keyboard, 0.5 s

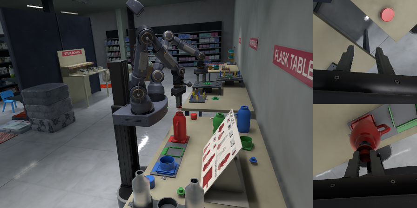R 124 426 1295, 1 100 0, -61 0 -79, 18. L 361 384 1756, 0 100 0, -96 0 -29, 41. Base. Camera 690, -2 30 95, 100 6 0

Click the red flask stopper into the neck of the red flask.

R> f24 w1 x9
